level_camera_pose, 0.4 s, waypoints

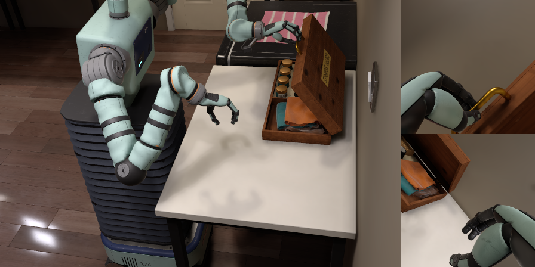R -17 895 1170, 18 98 -1, 98 -18 -7, 35, tips 12 16 104, 18 63 105, 3 63 105. L 242 827 1494, 79 58 -20, -56 81 15, 5, tips 13 -32 103, 17 -48 105, 4 -49 104. Base. Camera 1087, -6 62 78, 100 10 0
R496724542518598499598482493035t500500500i500500500m500500500 L560707623579558480444581515005t500500500i500500500m500500500 B500500500

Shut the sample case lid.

Ri500499500m500499500 L554715625579558481444581514000t501488496i500508497m500505498
